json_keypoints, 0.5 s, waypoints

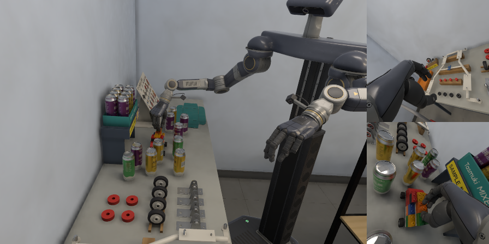R 460 -470 952, -1 1 -100, 91 41 0, 15, tips 15 29 124, 24 61 126, 6 58 125, -10 43 56, -22 42 51. L 493 268 1192, 37 0 -93, -93 0 -37, 41, tips 15 -19 124, 24 -75 126, 7 -75 126, -10 -40 66, -21 -39 60. Base. Camera 1070 632 1568, -52 -75 -42, -84 54 6
{"right": {"points": [460.9, -471.2, 1072.3, 444.1, -477.7, 952.4, 476.2, -463.2, 952.3], "thumb": [15.3, 29.5, 123.7], "index": [24.1, 60.9, 125.7], "middle": [6.3, 58.5, 125.0], "ring": [-10.1, 42.9, 56.0], "little": [-21.8, 41.7, 51.0]}, "left": {"points": [448.4, 267.7, 1303.8, 464.5, 268.1, 1181.0, 521.6, 268.1, 1203.8], "thumb": [15.0, -18.5, 124.2], "index": [23.8, -75.1, 125.5], "middle": [6.5, -74.9, 125.7], "ring": [-9.7, -40.2, 65.7], "little": [-21.2, -38.7, 59.6]}, "base": [0.0, 0.0, 0.000]}

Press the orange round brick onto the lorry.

{"right": {"points": [460.5, -471.2, 1082.1, 439.3, -479.8, 962.1, 480.4, -461.3, 962.0], "thumb": [15.2, 26.9, 124.7], "index": [24.2, 67.7, 125.7], "middle": [6.3, 67.0, 124.8], "ring": [-10.0, 40.3, 63.9], "little": [-21.6, 39.8, 57.3]}, "left": {"points": [447.8, 267.9, 1303.9, 463.8, 268.4, 1181.0, 521.2, 268.3, 1204.1], "thumb": [15.1, -17.8, 124.3], "index": [23.8, -75.0, 125.5], "middle": [6.5, -74.8, 125.8], "ring": [-9.7, -40.3, 65.8], "little": [-20.9, -38.7, 59.5]}, "base": [-0.1, -0.1, 0.000]}
